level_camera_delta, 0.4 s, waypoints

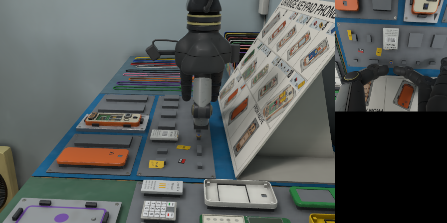R 65 256 616, 1 100 0, 8 0 100, 9, tips 0 -17 158, 30 125 157, 0 15 160, -30 124 157. Camera 293, 0 35 94, 100 0 0

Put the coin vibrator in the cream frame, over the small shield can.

R500525501500499500501t500500500i500500500m500500500r500500500
